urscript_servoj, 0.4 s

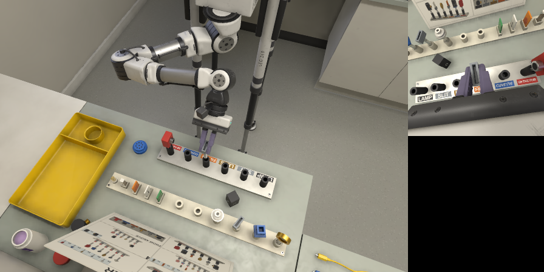R joints 50 89 -73 141 -120 100 84, 666 96 142, 67 0 -74, 0 -100 1, 13. Torso joints 648. Base. Camera 1035 245 903, -47 -19 -86, -36 93 -1
servoj([0.8775, 1.5463, -1.2796, 2.4691, -2.1011, 1.7471, 1.4605])
rq_move(224)
set_torso([0.648])
set_base([0.000, 0.000, 0.0000])

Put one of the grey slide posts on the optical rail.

servoj([0.8806, 1.5584, -1.3071, 2.4694, -2.1090, 1.7263, 1.4778])
rq_move(255)
set_torso([0.646])
set_base([0.000, 0.000, 0.0001])
